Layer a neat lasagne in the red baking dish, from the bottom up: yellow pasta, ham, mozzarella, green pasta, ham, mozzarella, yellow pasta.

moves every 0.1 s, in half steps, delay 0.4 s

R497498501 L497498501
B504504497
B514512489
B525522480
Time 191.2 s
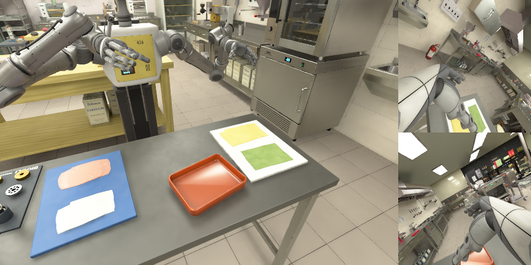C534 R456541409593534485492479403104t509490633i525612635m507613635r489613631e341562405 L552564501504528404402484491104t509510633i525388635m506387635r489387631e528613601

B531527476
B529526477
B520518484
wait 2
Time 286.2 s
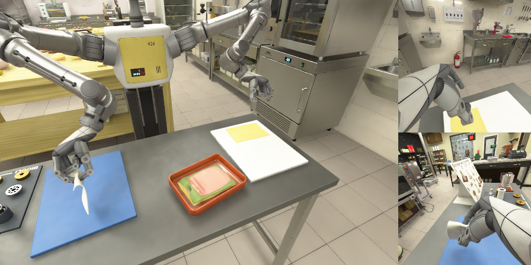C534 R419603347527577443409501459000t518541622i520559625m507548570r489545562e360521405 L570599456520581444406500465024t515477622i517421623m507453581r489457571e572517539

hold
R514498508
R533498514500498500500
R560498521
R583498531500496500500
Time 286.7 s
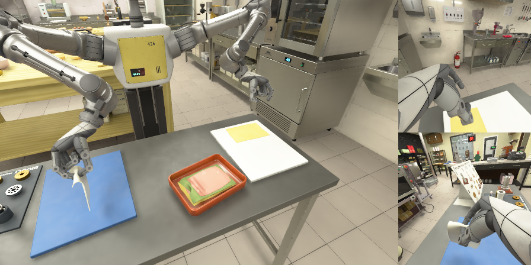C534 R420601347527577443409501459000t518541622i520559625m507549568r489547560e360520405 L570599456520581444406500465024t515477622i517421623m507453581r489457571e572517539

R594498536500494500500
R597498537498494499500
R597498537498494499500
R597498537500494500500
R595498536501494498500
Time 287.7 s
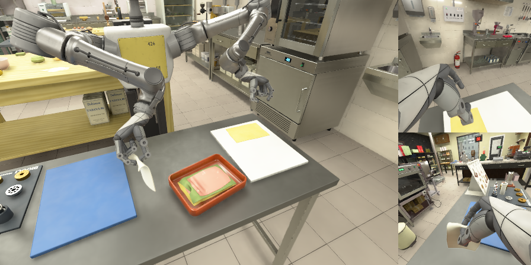C534 R459601361530577445412500452000t518541622i520559625m507549568r489547560e392523404 L570599456520581444406500465024t515477622i517421623m507453581r489457571e572517539

R595496536499494497500
R595498536498494499500
R597498537500494500500
R597498537501494498500
R595498536499494497500
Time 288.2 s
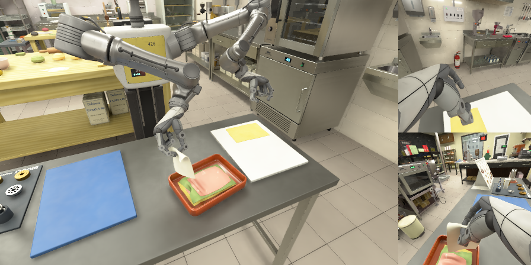C534 R486601370533577446414501449000t518541622i520559625m507549568r489547560e416527411 L570599456520581444406500465024t515477622i517421623m507453581r489457571e572517539

R588502533499494497500
R566518524498494499500
R538536512
R505548498
R481550488499498497500
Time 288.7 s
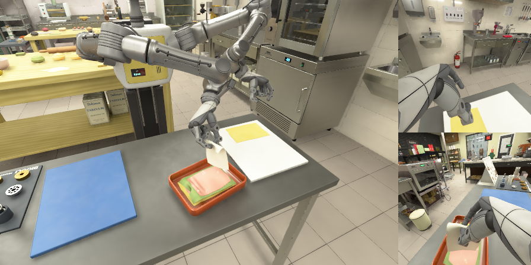C534 R513601380535578448417501445000t518541622i520559625m507549568r489547560e438533423 L570599456521581444406500465024t515477622i517421623m507453581r489457571e572517539

R462544477
R450536470
R446530468
R450532470
R453532471
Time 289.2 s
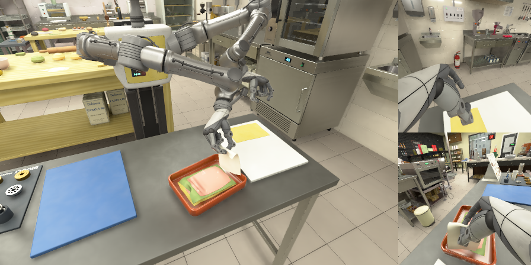C534 R522611382537577448418500443000t518541622i520559625m507549568r489547560e446543429 L570599456520581444406500465024t515477622i517421623m507453581r489457571e572517538

R457534473
R462528477
R470520485
R483510493
R494502499
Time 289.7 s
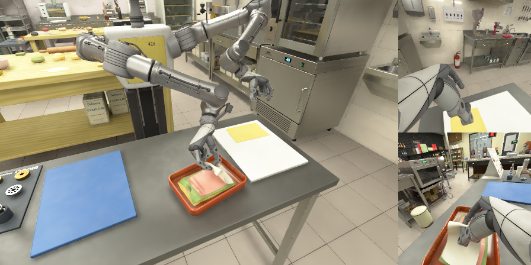C534 R510621374537577448418501442000t518541622i520559625m507549568r489547560e436545421 L570599456520581444406500465024t515477622i517421623m507453581r489457571e572517539

hold
hold
hold
hold
R497496501
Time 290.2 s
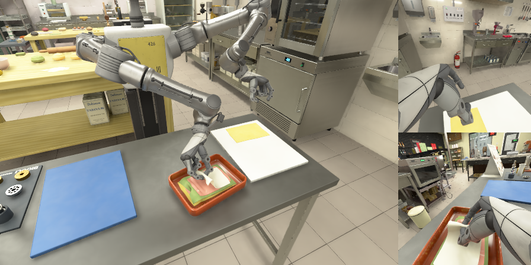C534 R504626370537577448418501442000t518541622i520559625m507549568r489547560e432547417 L570599456520581444406500465024t515477622i517421623m507453581r489457571e572517539

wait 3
R496496500t500504501i500495499m500500501r500499501 L490502498
Rt496486511i497516511m500499505r500498505 L483508495
Rt492461513i496543512m499499509r500499507 L477512492
R497494501t492452507i498547506m499501508r500498509 L475514492
R497482501m500500507r500498507 L468520488e494502447
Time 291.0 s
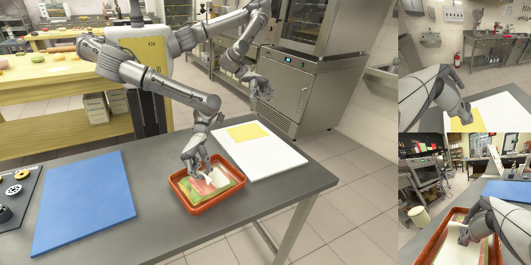C534 R504626370537577448418501442000t518541622i520559625m507549568r489547560e432547417 L570599456520581444406500465024t515477622i517421623m507453581r489457571e572517539

R497466501i501513497 L460524483
R493440497t499494498m500499503r500500501 L452526480
R484420491i500507498 L452530480502502501500
R466418479 L452530480
R444432463 L453530482
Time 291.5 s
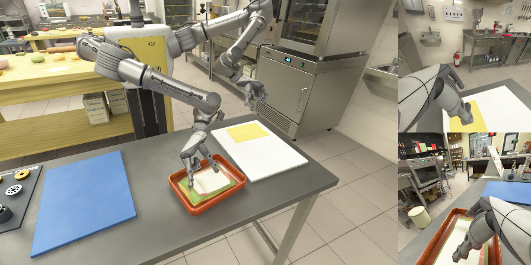C534 R504624370537577448418501442066t509494634i517604637m507548578r489543571e432546417 L563604453520580444406500465024t515477622i517421623m507453581r489457571e571518530

R428454450 L453530482
R419474441 L454530480
R414484437 L460530483
R413486439 L463532484
R414486442 L470532489500502500500
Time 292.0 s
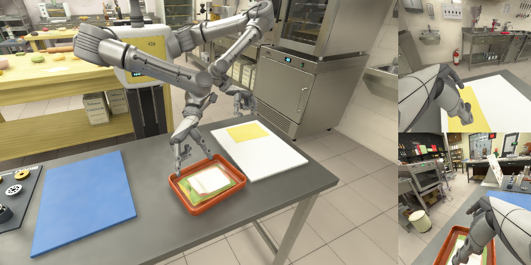C534 R495605363537577448418501442074t509490633i517612634m507547580r489544571e423532413 L551613448520581445406500466024t515477622i517421623m507453581r489457571e568523511

R415486440 L477532492e482522460
R413484439 L486532496e488524471
R413484439 L492534499e491528476
R415486440 L496530500e496526485
R415484440 L497524501
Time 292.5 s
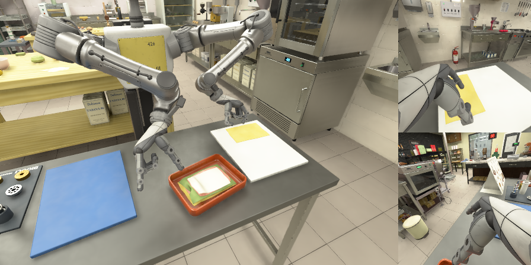C534 R473602346537577448418501442074t509490633i517612634m507547580r489544571e402527406 L542622443520581445406500466024t515477622i517421623m507453581r489457571e564530497

R414484442 L497522501
R414486442 L497518501
R416488442 L498516504
R421486445 L499512502
R441488460 L499510502
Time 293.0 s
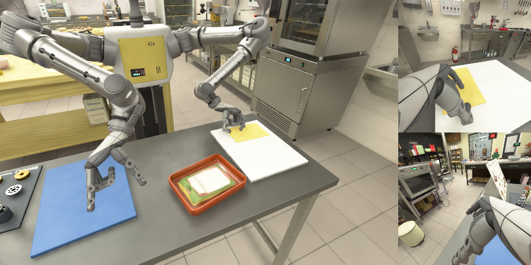C534 R450598329537577448418501442074t509490633i517612634m507547580r489544571e383524403 L541630442519581445406500466024t515477622i517421623m507453581r489457571e562536492

R463492475 L499508502
R481494490 Li500501500
hold
L501506503500500500500
Li500501501
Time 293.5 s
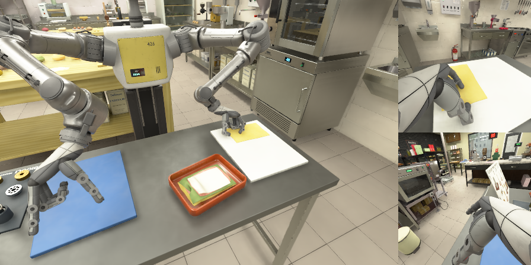C534 R431595315537577449418501442074t509490633i517612634m507547580r489544571e368525403 L540634442520581445406500466024t515477622i517421623m507453581r489457571e561540490

Li500501501
R502498501 Lt500500501
L503504503t500497501i500503501
L505504504t501495500i500505500
L507504505t501495500
L507504505t501495500i501505500
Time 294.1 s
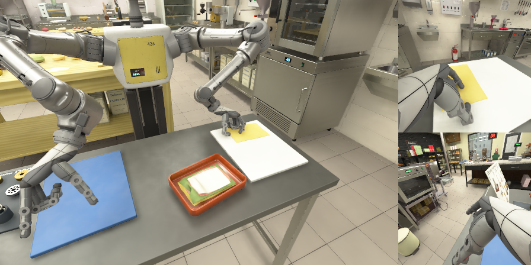C534 R429595314537577448418501442074t509490633i517612634m507547580r489544571e367525403 L540634442520581444406500466024t515477622i517421623m507453581r489457571e561540490

L507504505i500504500
L507502505t500496501i500504501
L507502503t501496501i500504501
L507502503t500496500i500504500
L507502505t501495500i501504500
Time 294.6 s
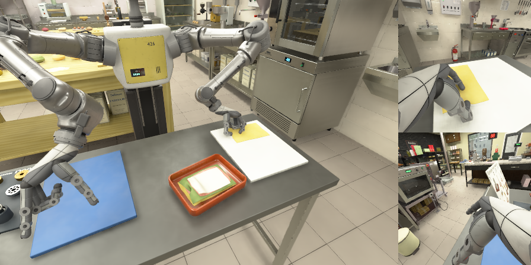C534 R430595314537577448418501442074t509490633i517612634m507547580r489544571e367525403 L542634443520581444406500466016t516472622i518427623m507453581r489457571e562540491

L507502505t501495500i501504500
L507502503i500504501
L507502503t501496501i500504501
L507500505t501496501i500504501
L505502504t501495500i500504500
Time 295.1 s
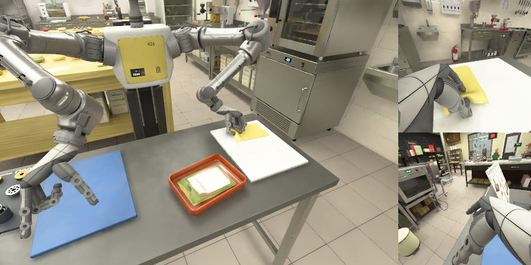C534 R430595314537577448418501442074t509490633i517612634m507547580r489544571e367525403 L543634444520581445406500466006t517466622i519434623m507453581r489457571e563539493

L504502502t501495500i500505500
Lt501495500
Lt501495500i500499500
Lt500497499i500502499
Lt501494497i501506497m500500498r500500498
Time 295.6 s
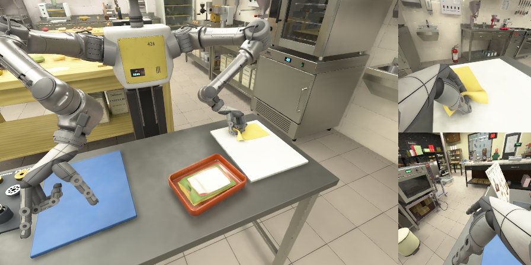C534 R430595314537577448418501442074t509490633i517612634m507547580r489544571e367525403 L545634444520581445406500466000t518460622i519440623m507453580r489457571e564539494

L501502503t501491496i502510496m500500496r500500497
L501494503t501490496i502510496r500500497
L499480502t501490496m500500496r500500497
L498464499t501491497i501508497m500500497r500500497
L498450499t501494498i501505498m500500497r500500497
L497436497t500495498i500504498m500500497r500499497
R498498504 L497420492m500500497
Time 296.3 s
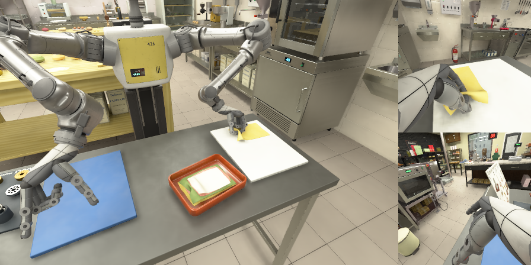C534 R430595314537577448418501442074t509490633i517612634m507547580r489544571e367525403 L545634444520581445406500466000t518458622i520441624m507453577r489457568e564539494

L495410487m500499498r500499498e495440522
L494406484t501494498i501505498r500499499e492438523
L496406485t501493498i501506498m500499499r500499499e493444525
L495410487t501494498i501505498e493452525
L496424490t501493497i501506497m500500499e493460521
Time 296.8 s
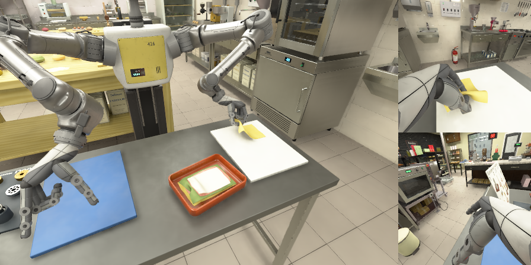C534 R430595314537577448418501442074t509490633i517612634m507547580r489544571e367525403 L545620443519581445406500466000t518459623i519441624m507453572r489456564e565529499

L497446492t501492497i501507497m500500498r500499499
L498468495i501508496r500499498
L498488499499500502500t501490496i502509496m500499498
Lt501493497i501506497
Lt501495498i501504498m500500501
